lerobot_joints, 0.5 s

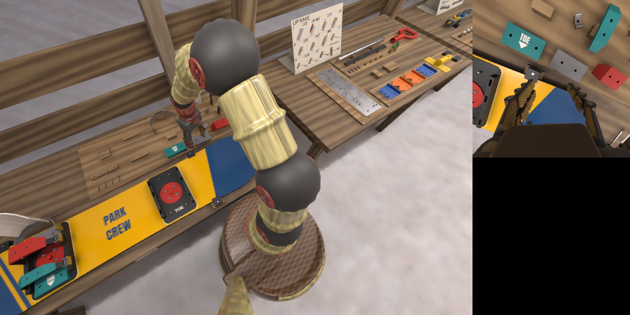R joints -1 11 32 98 -1 39 -22, 552 3 101, 0 -1 -100, 40 -92 1, 74. Torso joints 220. Base. Camera 30 153 865, 38 -28 -88, -59 -81 0
{"j1.pos": -0.5, "j2.pos": 11.0, "j3.pos": 32.3, "j4.pos": 97.9, "j5.pos": -0.9, "j6.pos": 38.6, "j7.pos": -22.0, "grip.pos": 56, "t1.pos": 219.8, "forward.pos": 0.0, "left.pos": 0.0, "turn_left.pos": 0.0}

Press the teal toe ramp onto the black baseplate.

{"j1.pos": -8.2, "j2.pos": 18.5, "j3.pos": 29.7, "j4.pos": 88.9, "j5.pos": -0.2, "j6.pos": 42.2, "j7.pos": -61.6, "grip.pos": 56, "t1.pos": 219.8, "forward.pos": -0.1, "left.pos": -0.1, "turn_left.pos": 0.0}
